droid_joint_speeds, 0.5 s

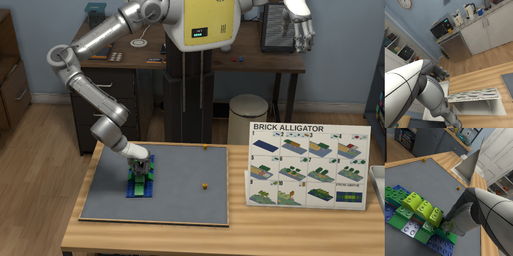R joints 11 71 -30 106 97 -53 -56, 484 -413 71, 1 0 -100, 33 94 0, 0, tips 17 39 135, 19 51 134, 7 47 74, -11 45 65. L joints 98 59 -61 125 79 -95 87, 574 99 553, 0 0 -100, -100 0 0, 104, tips 9 10 133, 25 -112 135, 6 -113 135, -11 -113 131. Torso joints 832. Base. Camera 1781 -711 1222, -76 29 -58, 36 93 1

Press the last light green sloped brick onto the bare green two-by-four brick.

[-0.02, 0.14, 0.08, 0.17, 0.05, -0.01, 0.12, 1.00, 0.000, 0.014, -0.005, 0.003, -0.013, -0.005, 0.000, 0.000, 0.000, 0.000, 0.000, 0.000, 0.00, 0.02, 0.01, 0.03, 0.01, 0.00, 0.01, 0.00, 0.000, 0.000, 0.000, 0.000, 0.000, 0.000, 0.000, 0.000, 0.000, 0.000, 0.000, 0.000, -0.001, 0.000, 0.000, 0.000]
